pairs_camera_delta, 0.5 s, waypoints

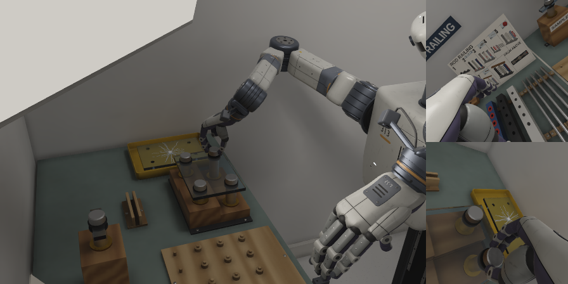R 4 22 1300, -1 87 49, -84 -27 47, 26, tips 14 26 124, 24 67 125, 6 67 125, -10 44 56, -22 42 51. L 207 164 638, -1 87 50, 96 -14 26, 96, tips 15 12 123, 21 -106 124, 4 -106 125, -13 -107 122, -28 -104 102. Base. Camera 1596, 0 -87 -50

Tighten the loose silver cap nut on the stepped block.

R: position x=-1 y=-1 z=+0 rotation rx=+0.4 ry=+56.6 rz=+31.8 grip=-14 thumb thumb_x=+2 thumb_y=+12 thumb_z=-3 index index_x=-1 index_y=-6 index_z=-2 middle middle_x=+0 middle_y=-6 middle_z=-2 ring ring_x=+0 ring_y=-1 ring_z=+0 little little_x=+0 little_y=+0 little_z=+0 | L: position x=+0 y=+0 z=+0 rotation rx=+0.1 ry=+0.0 rz=+0.0 | base forward=+0 left=+0 turn_left=+0.0
